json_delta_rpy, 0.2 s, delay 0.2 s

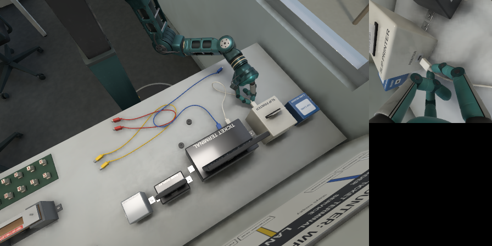R 333 -452 44, 4 -65 -76, 2 76 -65, 15, tips 0 29 104, 10 6 151, -6 4 149. Base. Camera -76 -677 798, 15 34 -93, 87 -50 -5

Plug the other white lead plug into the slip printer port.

{"arm": {"position": {"x": 0.0, "y": -3.5, "z": -0.5}, "grip": 0.00}}
